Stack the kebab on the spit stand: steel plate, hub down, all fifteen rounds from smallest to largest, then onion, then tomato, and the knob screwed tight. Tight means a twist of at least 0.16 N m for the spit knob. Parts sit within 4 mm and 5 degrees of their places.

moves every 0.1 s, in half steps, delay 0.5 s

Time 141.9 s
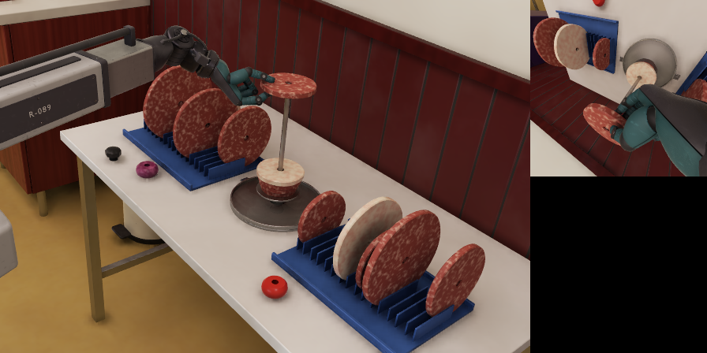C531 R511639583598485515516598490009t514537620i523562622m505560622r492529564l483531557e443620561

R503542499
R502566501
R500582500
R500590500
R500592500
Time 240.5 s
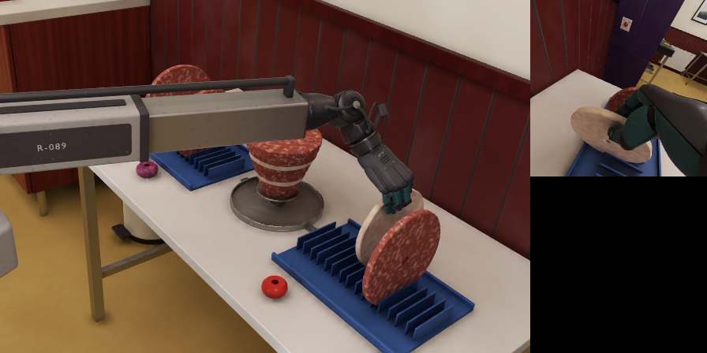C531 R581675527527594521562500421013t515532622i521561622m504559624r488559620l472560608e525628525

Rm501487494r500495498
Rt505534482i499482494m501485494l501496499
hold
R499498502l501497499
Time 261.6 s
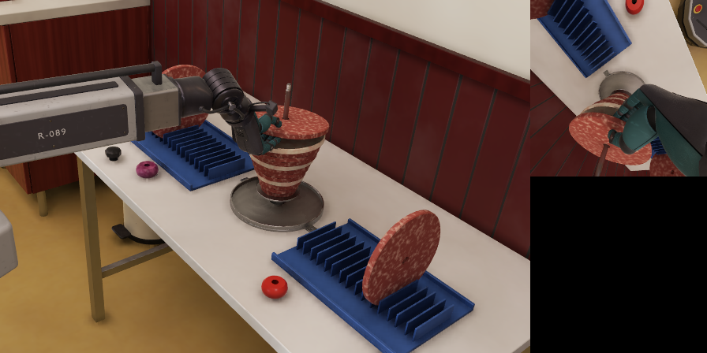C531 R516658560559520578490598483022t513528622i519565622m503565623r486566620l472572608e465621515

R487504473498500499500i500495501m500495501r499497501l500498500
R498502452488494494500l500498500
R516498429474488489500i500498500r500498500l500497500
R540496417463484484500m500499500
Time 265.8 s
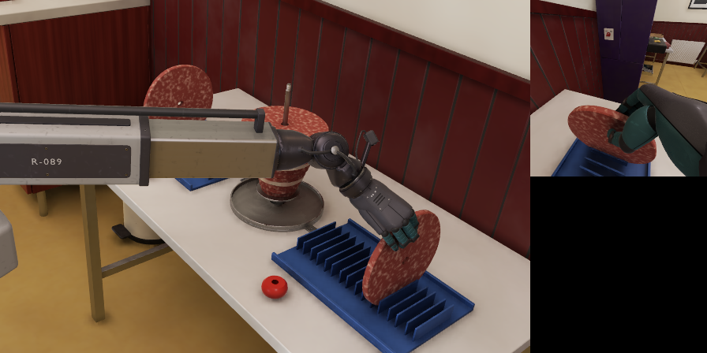C531 R578671495546582535562499421019t515530622i521565623m504565623r488566619l472565608e511631492

Ri500499500r500496500l500499500
Rt501510496i500501500m500496498r500496500
Rt503524490i499494498m500491497r500496499l501498500
Rt505535482i499486495m500488496r500495498
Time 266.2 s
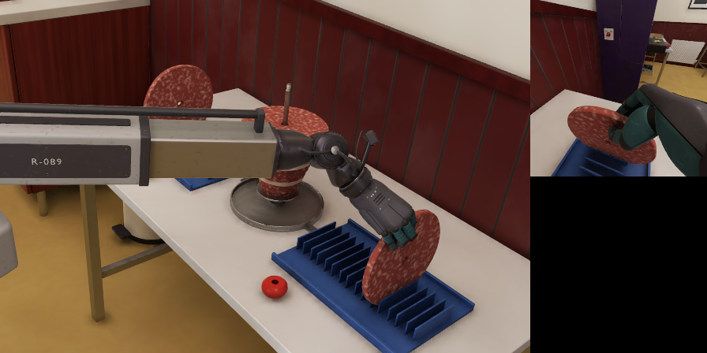C531 R578671495546582535562499421012t515533622i521561622m504560623r488562619l472561608e511631492

Rt505536481i499484495m500487495r501493498l501497499
Rm501487494
Rt505534481
Rr501492497l501500500
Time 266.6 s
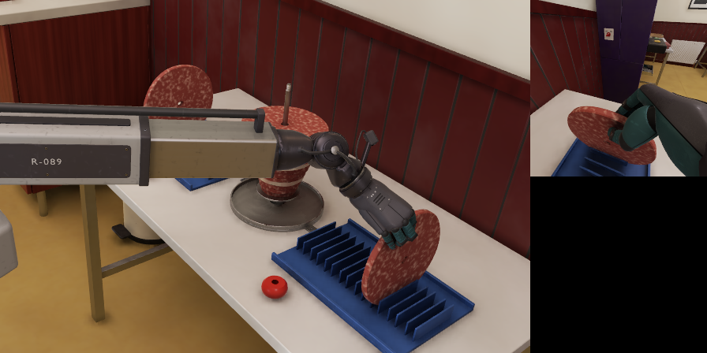C531 R578671495546582535562499421012t515532622i521560622m504559623r488558619l472559608e511631492

R499498502l500501500
R496488500
R491476495
R485460490
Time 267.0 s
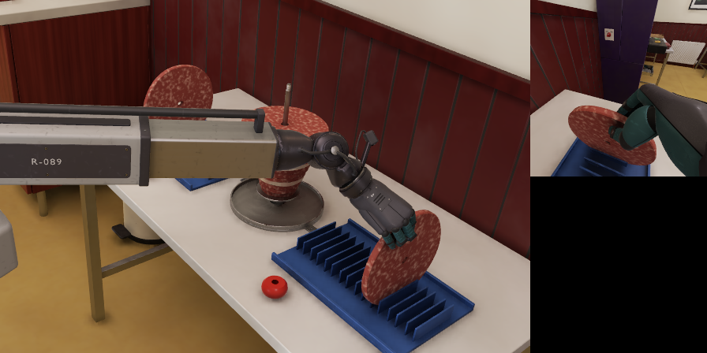C531 R578671495546582535562499422008t515535622i520559622m504559623r488558620l472558607e511631491

R481448488m500486494l501501500
R477438488504500502500
R471428492507502504500
R462424508521502508500
R460424527534504513500t502534481i500483494m500489494r500499499l499501500
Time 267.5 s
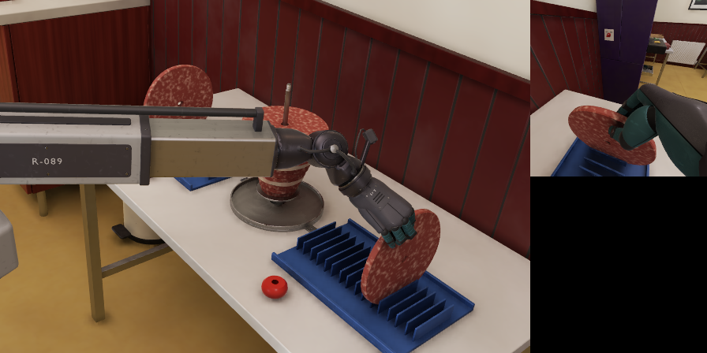C531 R577670495545582535562499422008t515536622i520559622m505559623r488558620l472559607e510629491

R463432542544504515500
R466442550546502519500
R467448553548500520500
R467450553548500520500
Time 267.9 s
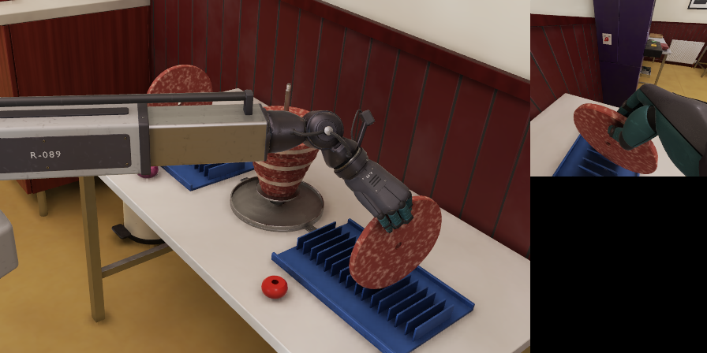C531 R572658492545582537562502421007t517536622i520559622m505557623r488554618l473560607e506619488

R467450553548500520500t501534481m501488494r500499500l500501500
R467452553545500521500
R468454553547500522500
R470456554547500522500
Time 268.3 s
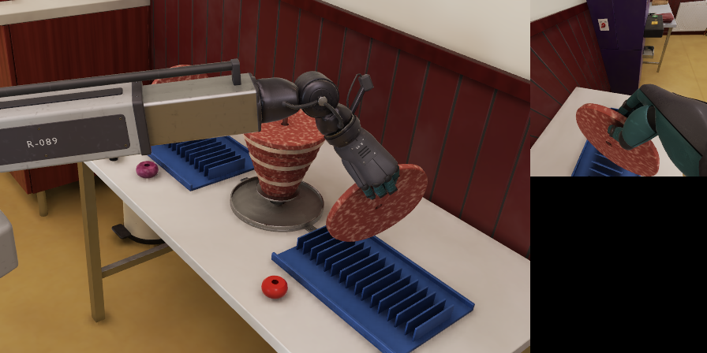C531 R564644500537573557558529424007t517536622i520560622m504557623r488555618l472561607e502604486

R471456553547500522500
R470458554547500522500t503535480i501485494r500497499l500501500
R468462558547500522500
R468466562549500523500i500486495
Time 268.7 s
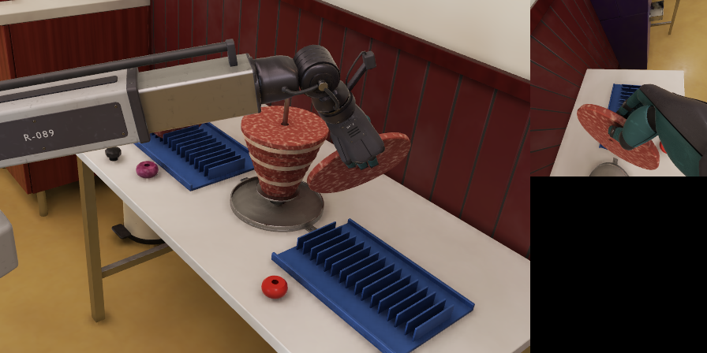C531 R558635510530558576552557436008t516535622i520559622m503557623r488556619l472561607e501596484

R467472566549498523500i499487496l500501500
R464480571549498523500
R460496578546498524500
R458514587544498524500
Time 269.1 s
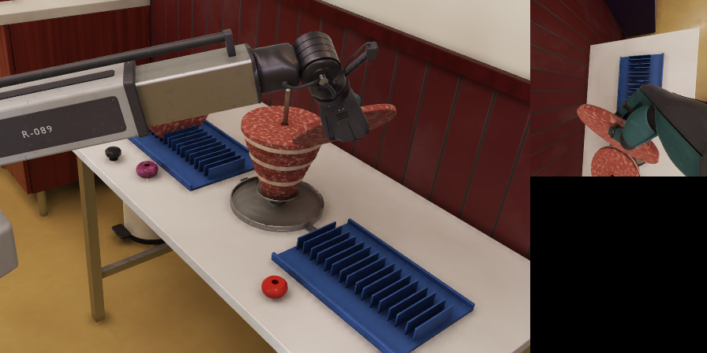C531 R550624523523533592539583461008t514534622i520558622m503558622r488557619l472562607e501592483

R457532590540498523500
R457544590536496523500
R463546578529496519500
R472542564523498516500
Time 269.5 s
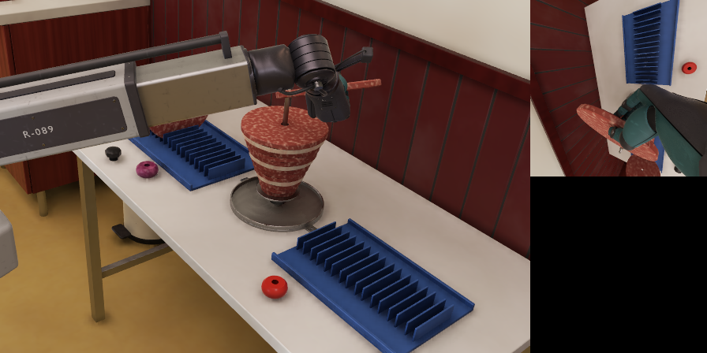C531 R543617536520505598525596490008t514534622i521558622m503558622r487557619l473563607e499594485

R479532545517498511500
R487518529511498505500
R492510516507500504500
R497504510505500503500
